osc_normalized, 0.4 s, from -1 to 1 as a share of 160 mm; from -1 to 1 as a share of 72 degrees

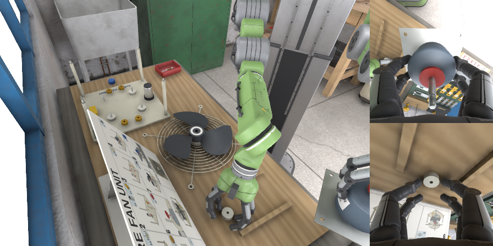R 686 34 32, 33 -1 -94, 0 100 -1, 36, tips 18 -26 146, 18 27 146, -18 27 146, -18 -27 146. L 596 275 220, 0 0 -100, 1 100 0, 78, tips 18 48 147, 18 -46 147, -18 -46 147, -18 49 147. Base. Camera 973 81 630, -61 -38 -69, -53 85 1

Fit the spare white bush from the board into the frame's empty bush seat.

[-0.003, 0.003, -0.003, 0.000, 0.000, 0.000, 0.60, 0.000, 0.003, 0.000, 0.000, -0.022, 0.000, 0.000, -0.030, 0.000, 0.000, -0.002, 0.000, 0.000, 0.000, 0.000, 0.000, 0.000, 0.000, 0.01, 0.000, 0.000, 0.000, 0.000, 0.000, 0.000, 0.000, 0.000, 0.000, 0.000, 0.000, 0.000, 0.000, 0.000, 0.000]
